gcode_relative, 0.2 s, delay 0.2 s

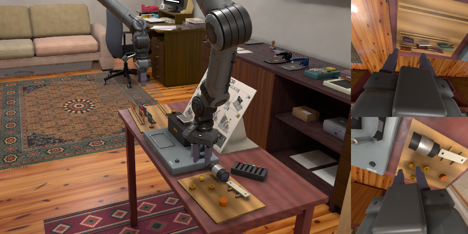R 135 -303 90, 0 0 -100, 45 -89 0, 33. L 267 398 171, 0 0 -100, -27 -96 0, 59. Base. Camera -540 -1175 718, 50 77 -39, 84 -54 1

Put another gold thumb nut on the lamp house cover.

T1 G91 G1 X-0.6 Y-2.6 Z-11.8 A0.0 B0.1 C2.0 S33.5
